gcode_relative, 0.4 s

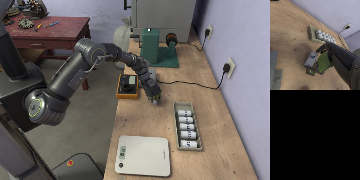R 561 -206 34, 0 2 -100, 9 -100 -2, 50, tips 16 5 113, 17 93 111, 7 50 67, -12 47 59, -26 45 53. Camera 35 -656 718, 48 56 -67, 75 -66 0

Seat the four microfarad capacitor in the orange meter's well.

G91 G1 X0.1 Y0.0 Z14.2 A0.4 B-0.3 C1.5 S51.1
M100 (middle) 0.0 0.1 1.0
M100 (ring) 0.0 -1.0 2.8
M100 (little) 0.0 0.4 1.9
